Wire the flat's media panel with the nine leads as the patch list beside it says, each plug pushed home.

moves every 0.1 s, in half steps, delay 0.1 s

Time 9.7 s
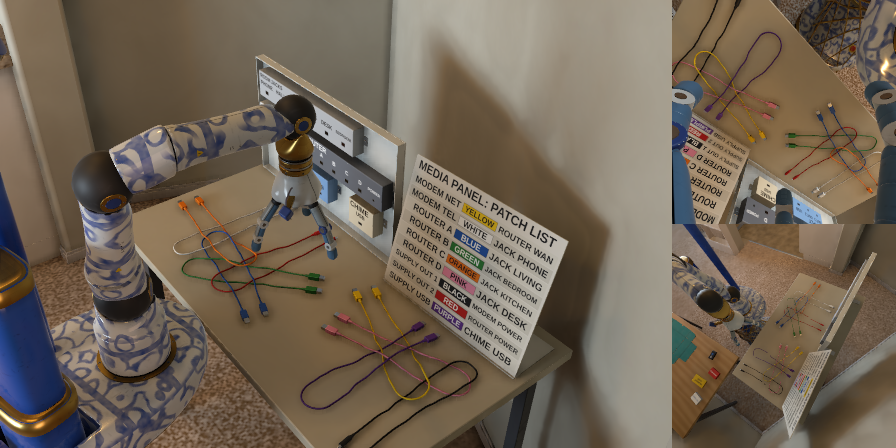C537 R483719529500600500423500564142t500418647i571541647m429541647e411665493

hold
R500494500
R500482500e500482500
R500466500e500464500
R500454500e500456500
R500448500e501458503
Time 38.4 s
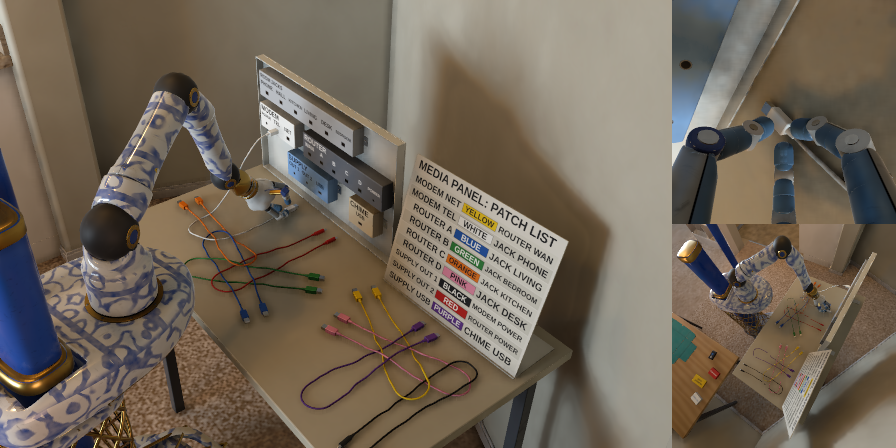C537 R465809675553572546446570453017t500481647i513507647m487507647e416690614

Ri501502501
Ri501504501m498504501
Ri502506502m498506502
Ri491498498m509498498
R500504500i486494492m515494492
Rm514494492
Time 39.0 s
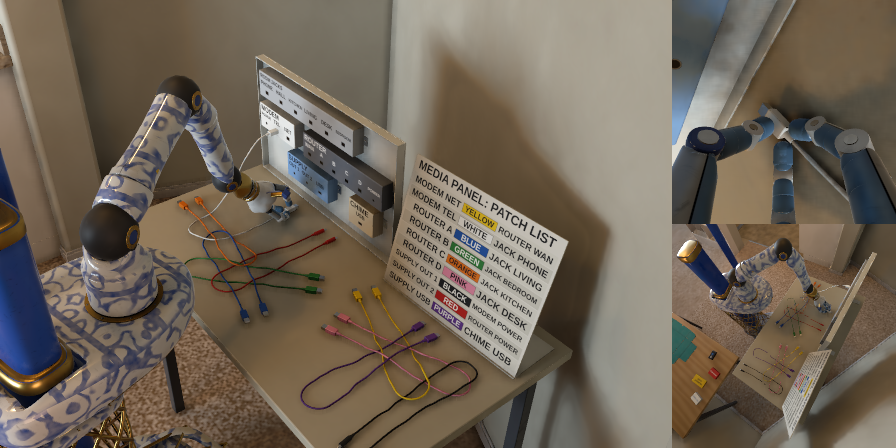C537 R466810675553572546446570453015t500481647i512506646m488506646e417692614

Ri491497494m509498494
Ri491501496m508501496
hold
Ri492501497
hold
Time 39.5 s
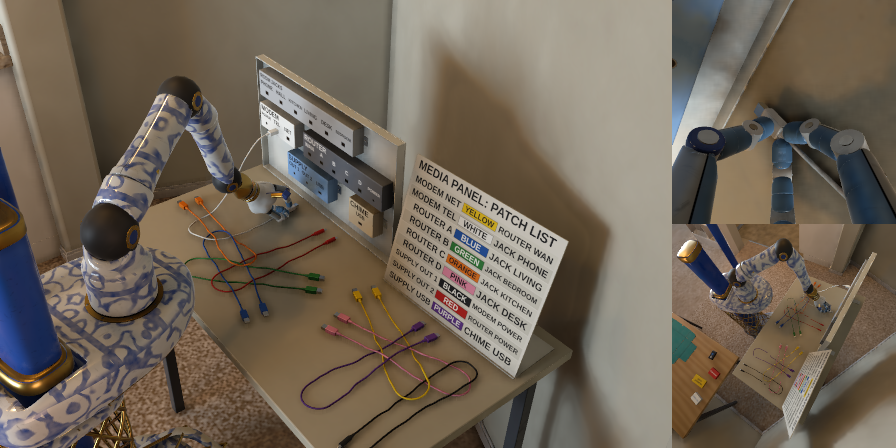C537 R466811675552572546446570453009t500481647i508503644m491504644e417692614

hold
hold
Ri489494493m512494493
Ri487493491m514494491
hold
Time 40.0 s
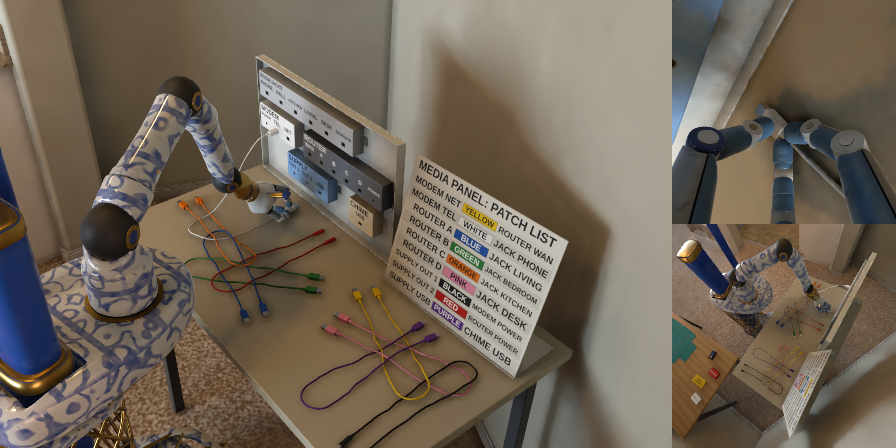C537 R466811675552572546446570453009t500481647i508504644m491504644e417692614

Ri487497493m513498493
Rt500500499i487498493
hold
Rt500500498
hold
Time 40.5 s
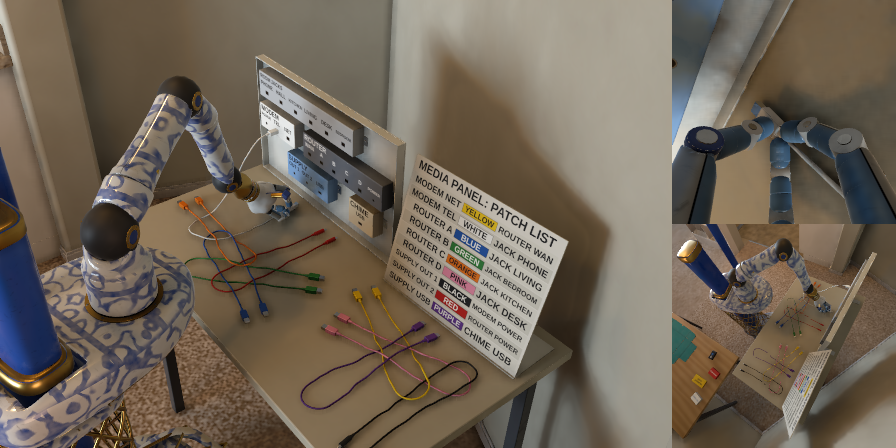C537 R466811675552572546446570453008t500481646i508500643m491501643e417692614

hold
hold
Rt500500502i488498494m512497494
Ri485497491m515497491
hold
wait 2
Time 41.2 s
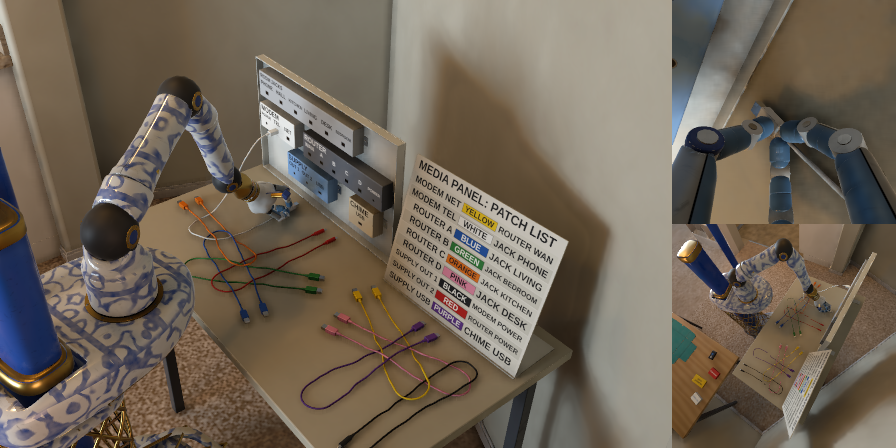C537 R466811675552572546446570453008t500481647i508500643m492500643e417692614

Rt500501499
hold
hold
hold
R504468498500504500500
R507434495501508498500
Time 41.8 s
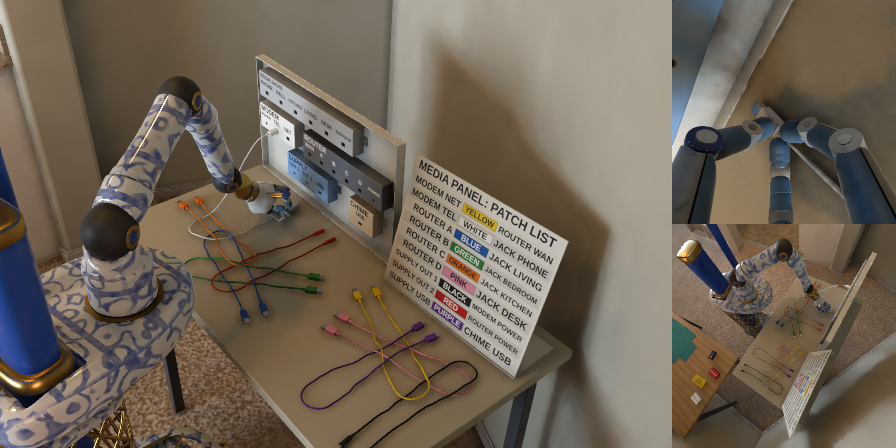C537 R466810675553572546446570453007t500481646i508500643m492500643e417692614

R509410492505514496500
R510396490506520494500
R499386490506520494500e423434474
R482382494503514495500e418434466
R466384503501504498500e434434455
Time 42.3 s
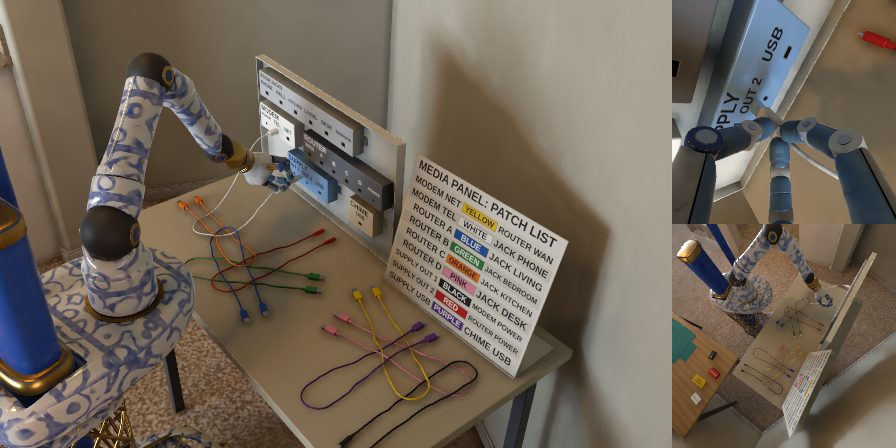C537 R467782673561567541443574464007t500481646i508500643m492500643e404676608

R454388512498494499500e453438445
R443400530497486498500
R435410548496482500500
R432422565495484501500
R435432576495490501500
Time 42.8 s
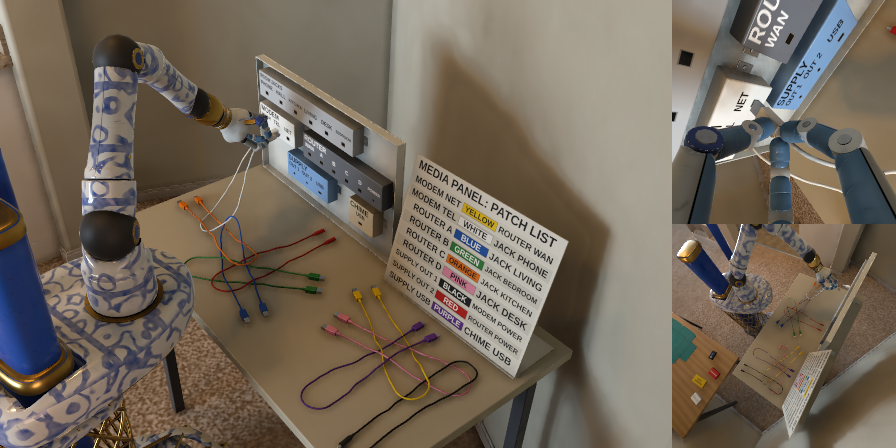C537 R452755681558568545447573458007t500481646i508500643m492500643e394660594

R434434582495496504500
R438438582497502505500
R462454577499506506500
R488474576499508506500
R516500560499506506500
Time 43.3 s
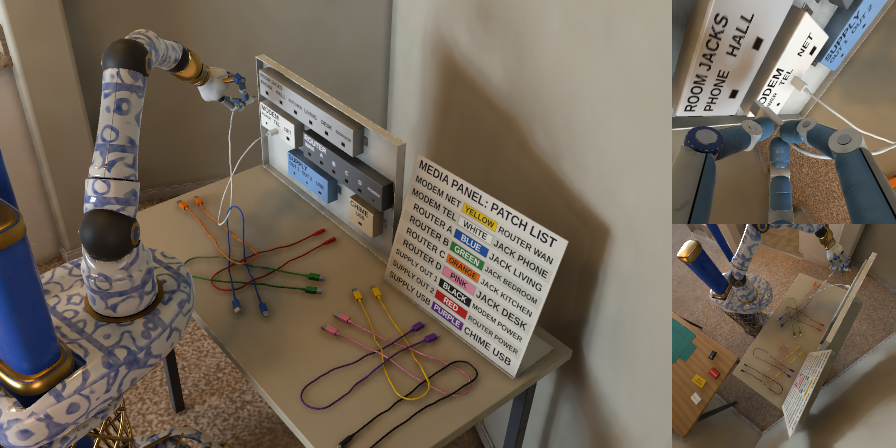C537 R438740702555572542443569455007t500481646i508500643m492500643e397664598

R527518541
R520514521
R508504507503500499500
hold
hold
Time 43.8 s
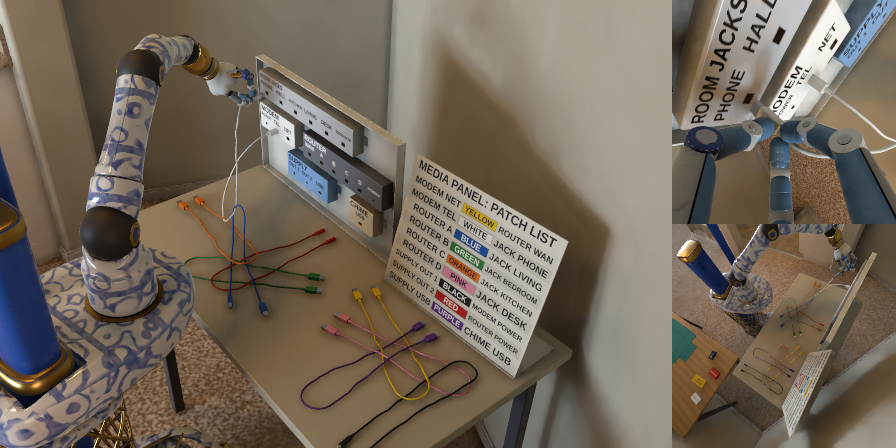C537 R442742710554574541441568456007t500481646i508500643m492500643e400673606

Rt500500501i489499495m511499495
Ri485497491m515497491
hold
hold
Rt500500499
hold
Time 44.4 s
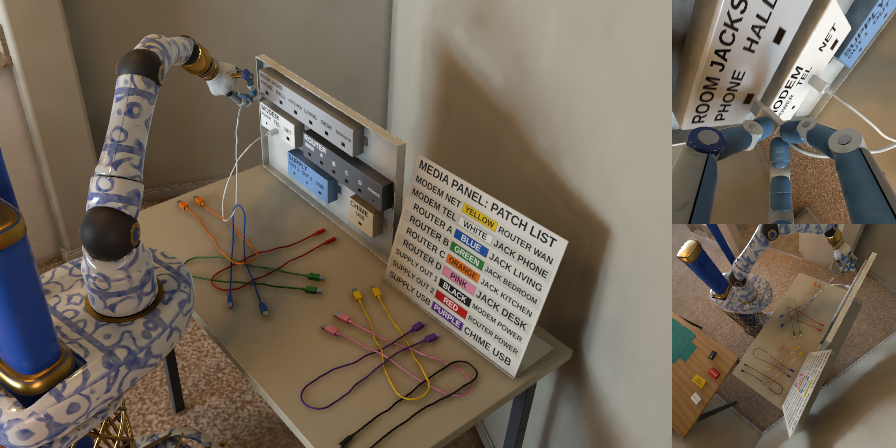C537 R442743710554573541441568457007t500481647i508500643m492500643e400673606

Rt500500498
hold
Rt500500501
hold
Rt500500501
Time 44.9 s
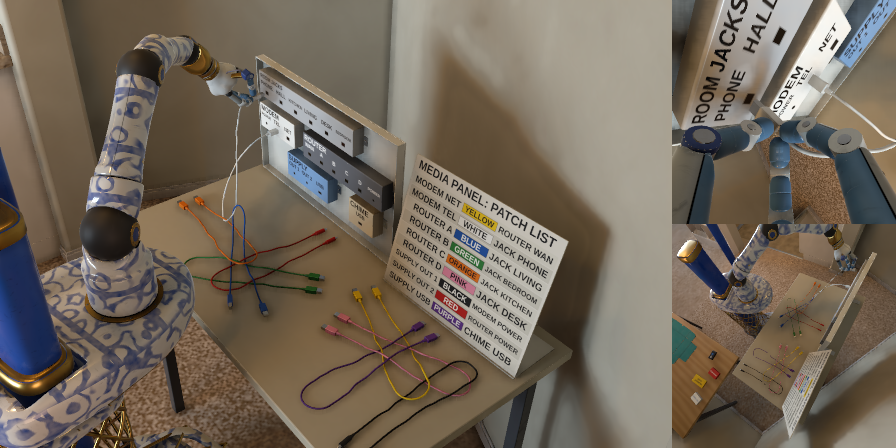C537 R442742710554573541441568457007t500481645i508500643m492500643e400673606

hold
hold
R504500505499500502500t500501500
R510502510501500503500
R511502509501500503500
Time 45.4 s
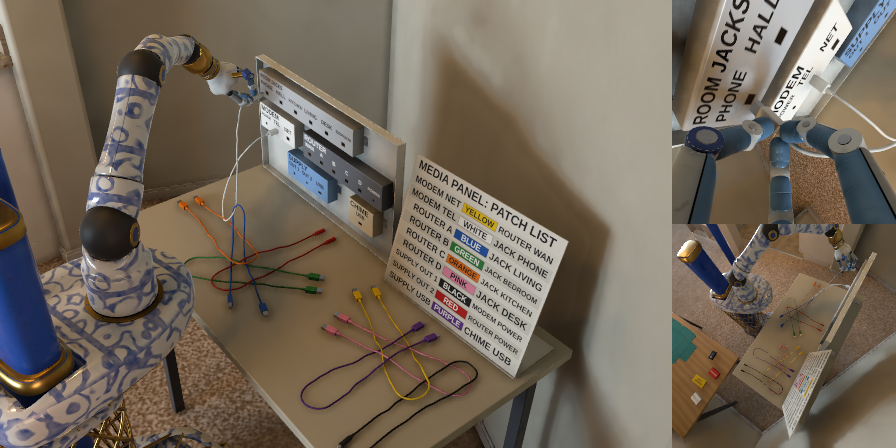C537 R443743711554574541440567456007t500481647i508500643m492500643e401674607

R510500506
R509498505
R508498507
R509498508
R513496510
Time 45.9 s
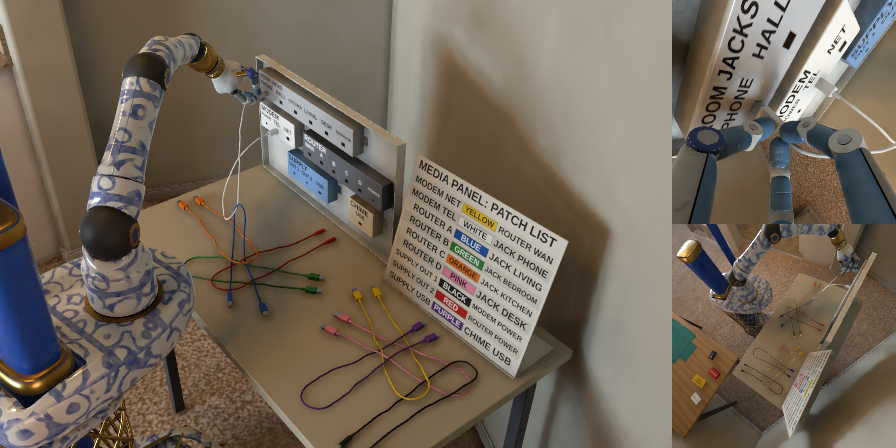C537 R445743713553574541440567457007t500482647i508500643m492500643e403676608

R516496512t500499500
R516498512
R519498511i484494490m514495491
R522500513
Ri484492490
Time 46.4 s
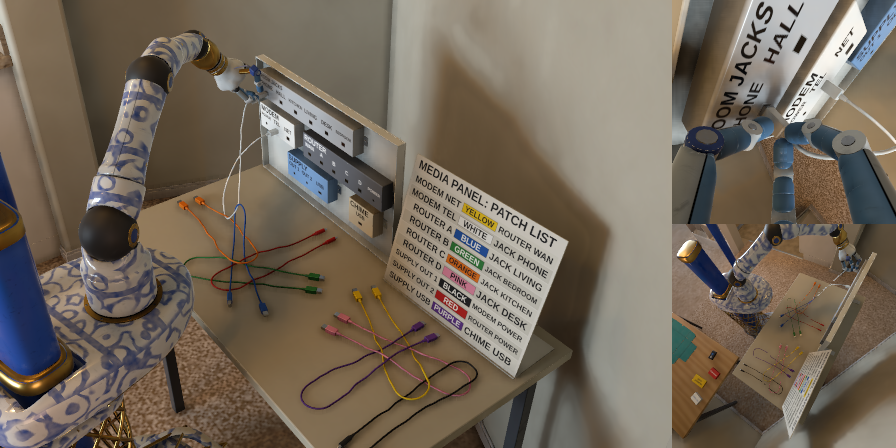C537 R447742714553575541439566456009t500481647i508505644m492504644e404678610

Ri485493490
hold
hold
hold
Ri506504499m494504499
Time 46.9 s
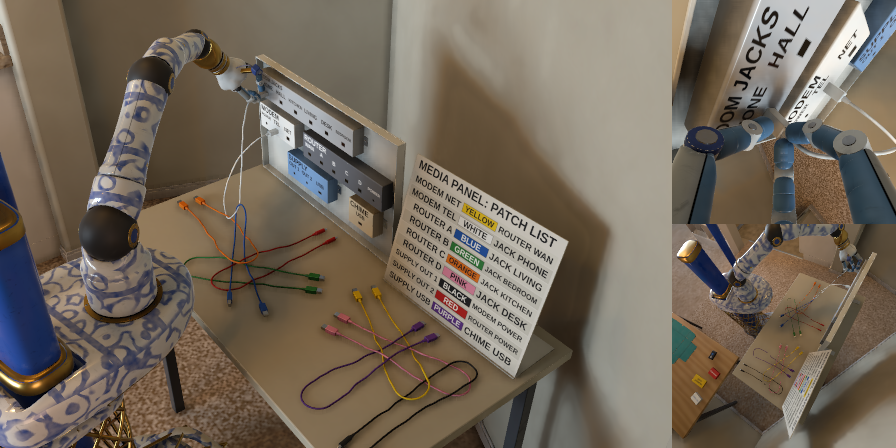C537 R448742715552575541439566456009t500481647i509505644m492504643e405679610

hold
R512502507i507503499m493503499
Ri507502499m492502499
Ri508501499m492500499
Ri506502500m492502500
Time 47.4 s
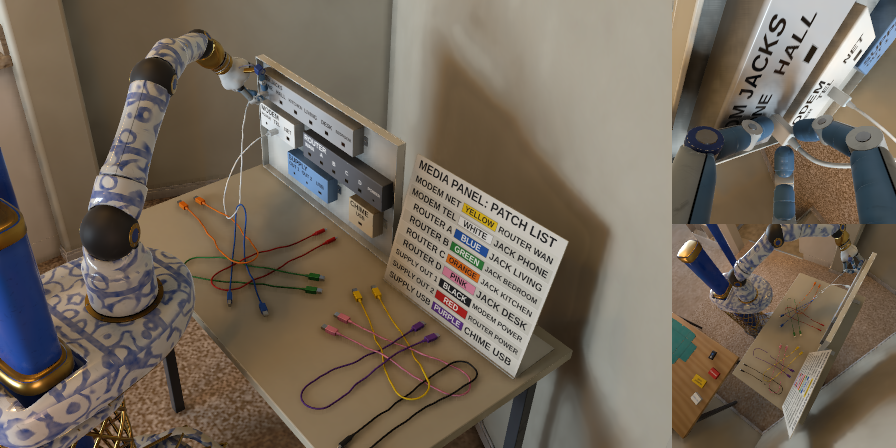C537 R449742716553574541440567457021t500481647i516509642m484508642e405680611

Ri501501503m498501503
Ri496499502m504500502
Rm506499502
Ri497499502m504499502
Rm501500503
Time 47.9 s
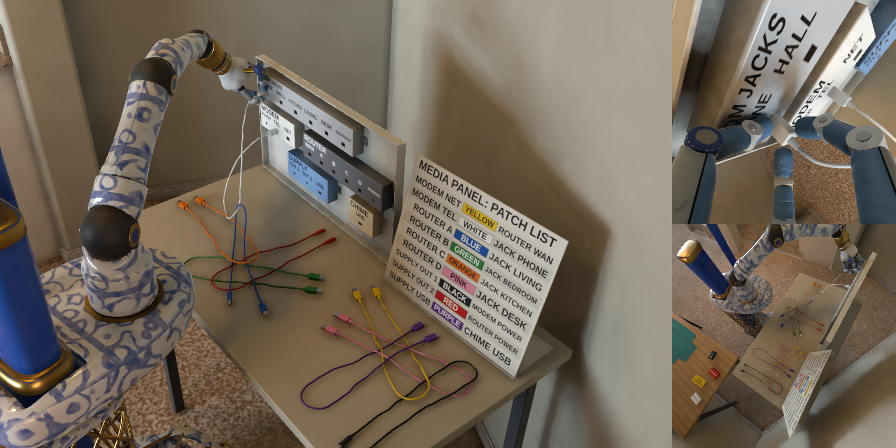C537 R449742716553574541440567457022t500481647i517509644m484509644e405680610

Ri500501502
R498496496
R486474485498498503500
R478452466498496508500
R487454435494490518500
R503470407489484526500
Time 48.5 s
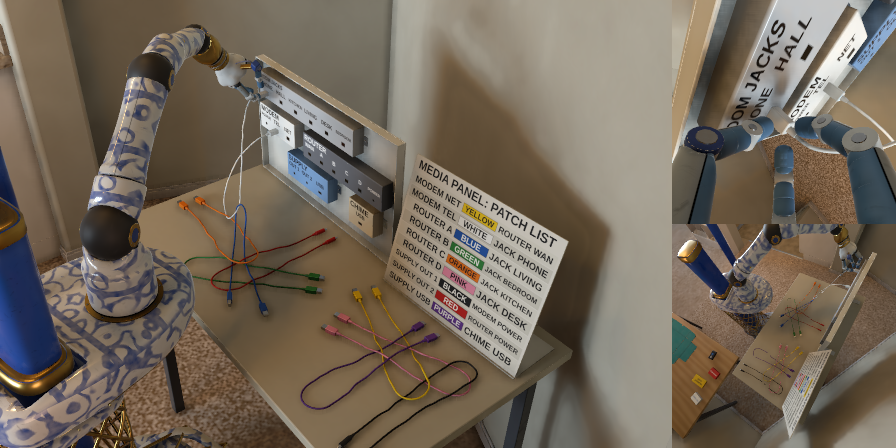C537 R446737712550576541439565455022t500481647i517510646m484509647e405674606

R523498396486478529500
R539526393482474527500
R544554401482476519500
R543572409486478513500
R537586420496484507500
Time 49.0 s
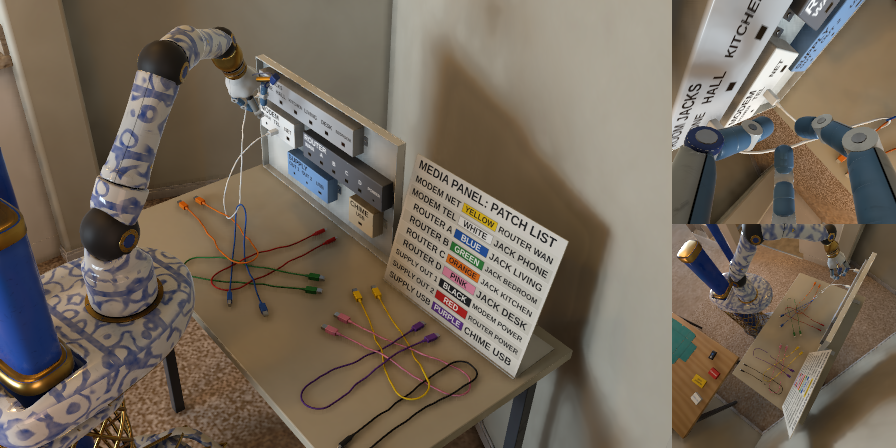C537 R452740685525589538437545436022t500481647i517510646m484509647e418660586

R531594426507490504500
R530598428513498505500
R532598429520506505500
R534598430522514501500
R533596427521520496500
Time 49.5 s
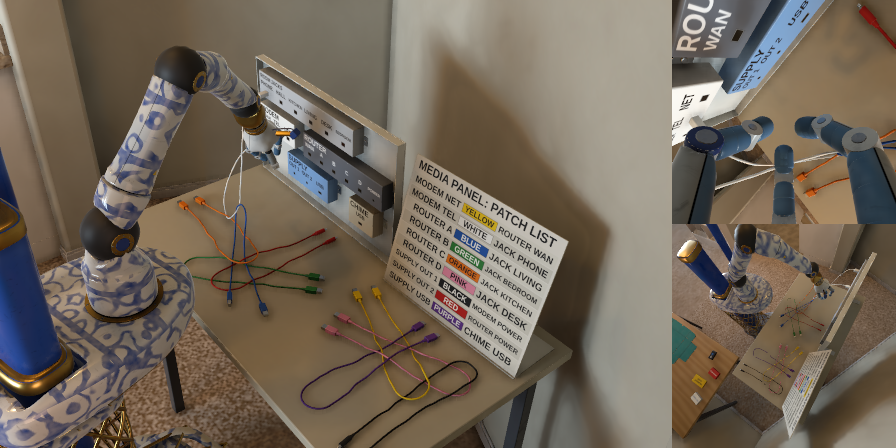C537 R462768663519585548438549438022t500481647i517510646m484509647e428660577

R534590430513526485500e450520575
R538586430506530473500
R543580437499530465500e410562623
R539574453493526464500e401586627
R531564479492518470500e423588601
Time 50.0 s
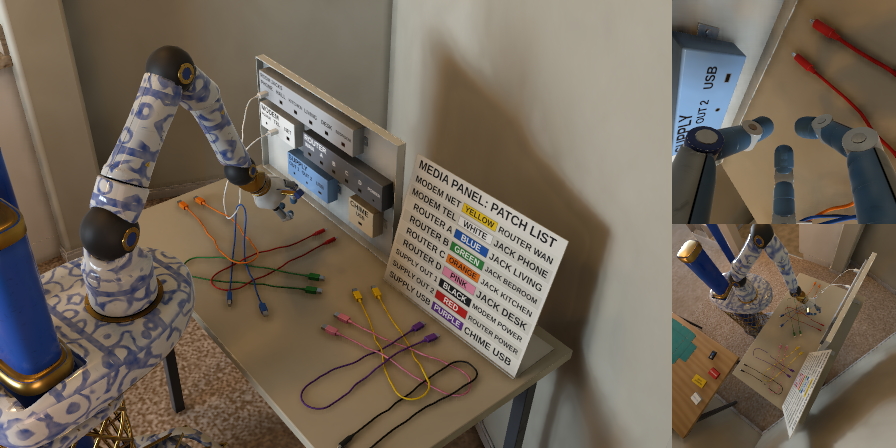C537 R472790646542576549436563456022t500481647i517510646m484509647e417668597

R522554499495510481500
R511534504498506492500
hold
hold
R499500502
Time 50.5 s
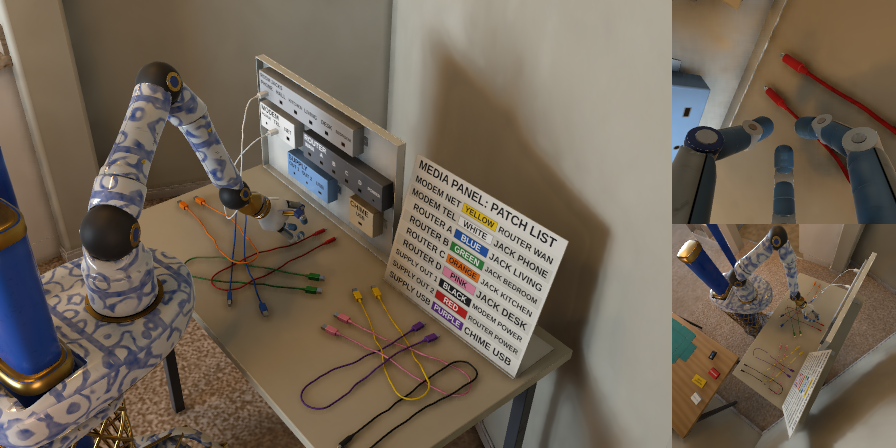C537 R477801643557571542442570459022t500481647i517510646m484509647e407683612

hold
hold
R524508514498498499500
R547518527
R547528527500498500500
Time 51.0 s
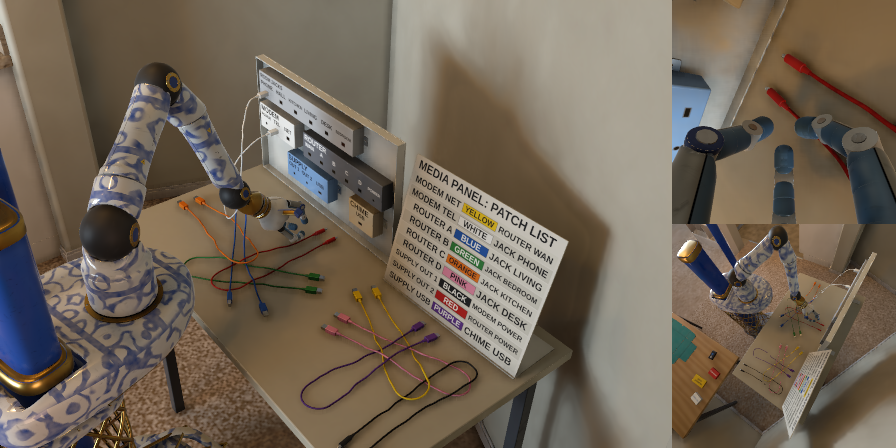C537 R479802645557571542443571458022t500481647i517510646m484509647e408684612

R533530519
R517528510
R507524504
R502514501
R500506500500498500500i501502502m499502501
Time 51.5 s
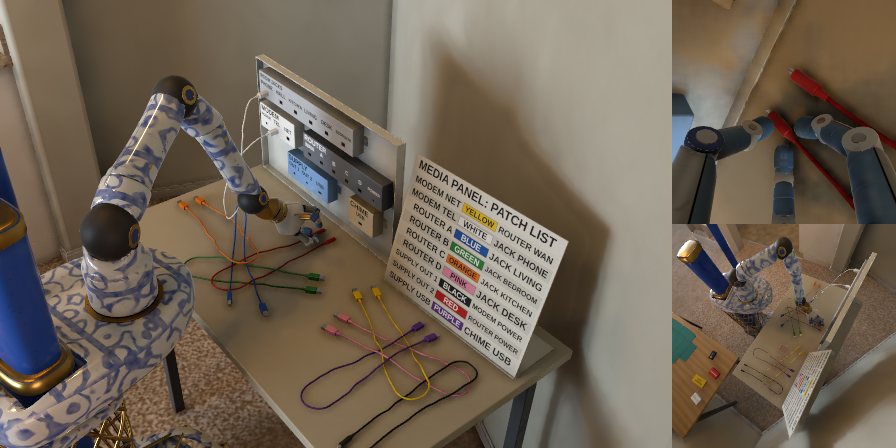C537 R487810649557571542443571458020t500481647i516508646m484508646e414693615

Ri502505503m498505502
Ri502507503m497508502
Rt500502500i491500500m509500500
Ri485495492m514495493
Ri486495492
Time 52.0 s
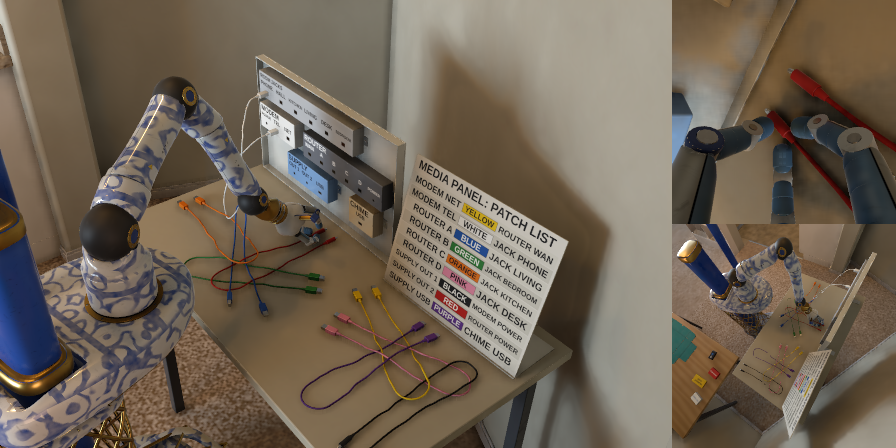C537 R487810649557571543444571457016t500482647i513506646m487507646e414693615

Ri494498495m506498496
Ri494501498m504502499
Ri493500497
hold
hold
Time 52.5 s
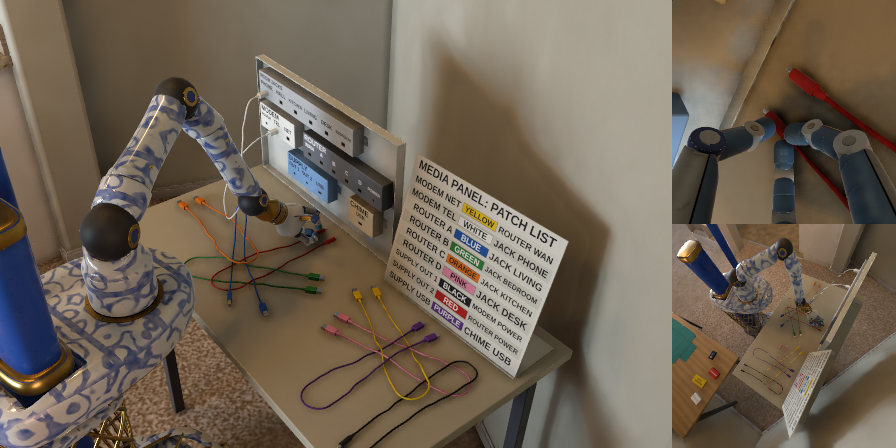C537 R487810649556571543444571457009t500483647i508505643m491505644e414693615

hold
hold
Ri487493491m513493491
hold
Ri488494492
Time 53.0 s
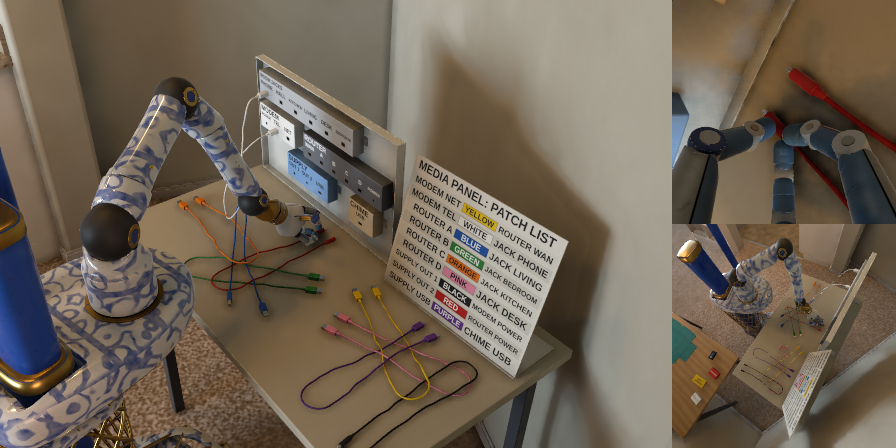C537 R487810649556571543444571457007t500483647i507502642m491503643e414693615

Ri489498493m512498494
Ri489499494
hold
hold
hold
hold
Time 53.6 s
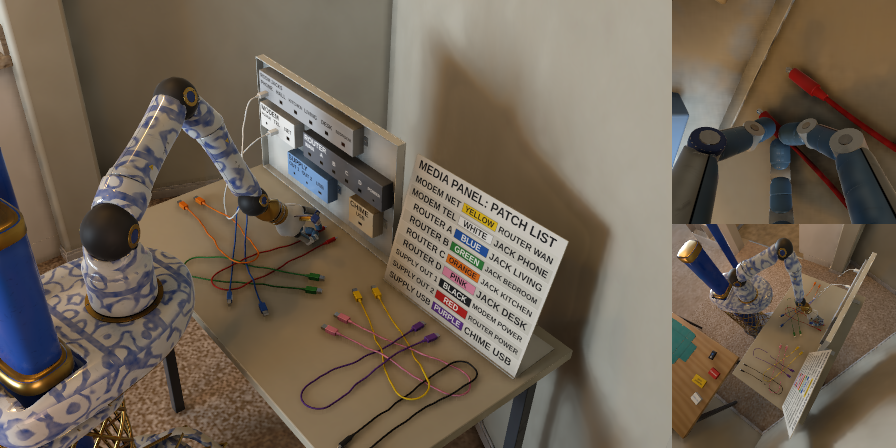C537 R487810649556571543444571457006t500483647i507500641m491501642e414693615

Ri486497491m515497491
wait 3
Rt500501500
Rt500502499
hold
hold
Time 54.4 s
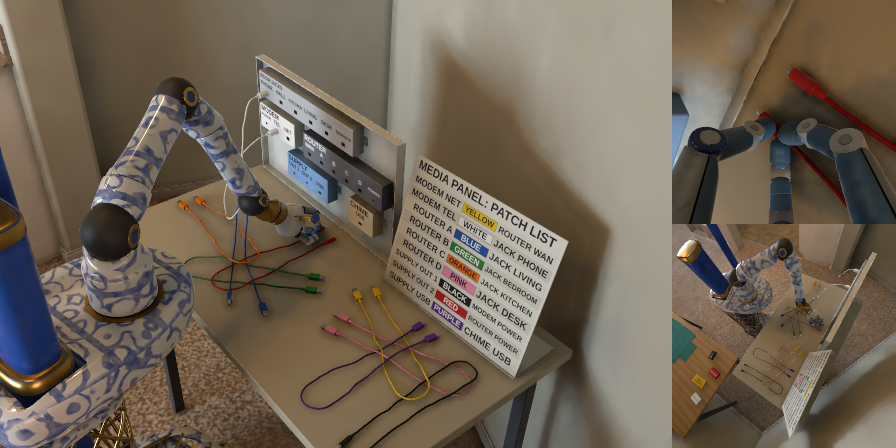C537 R487810649556571543444571457005t500484646i507500641m492501642e414693615

hold
R499468502
R496436507
R478422526499502502500
R459424550498502503500
R445428570498502503500
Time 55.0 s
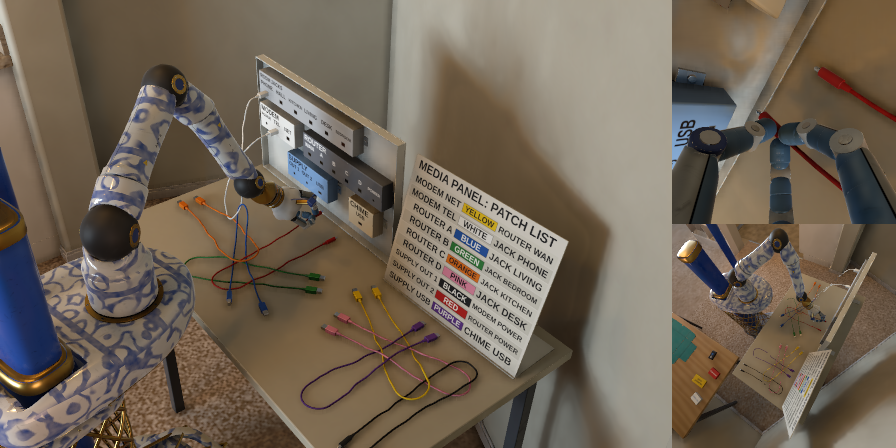C537 R483797653556571542443570457005t500484646i507500641m492501642e410684612

R440440576496504502500
R443464578496504502500
R454488571498504503500
R481520549
R501540522
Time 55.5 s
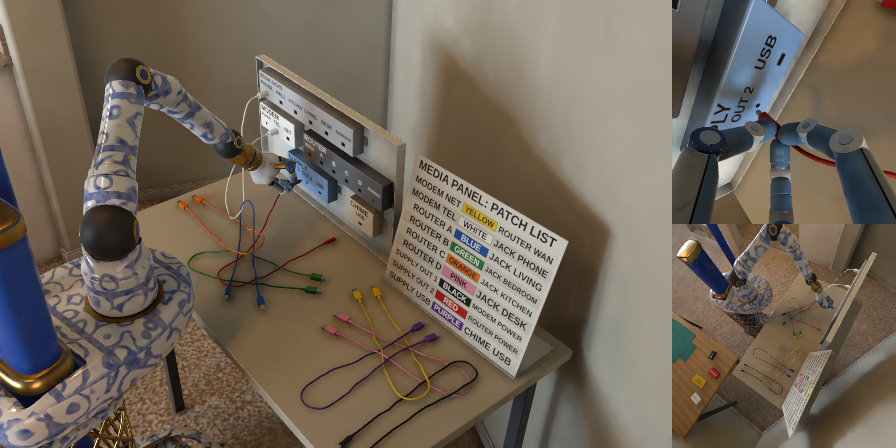C537 R470787673555574539439567458005t500484646i507500641m492501642e392681612

R508532507
hold
hold
hold
R502500501
R506500506498500503500
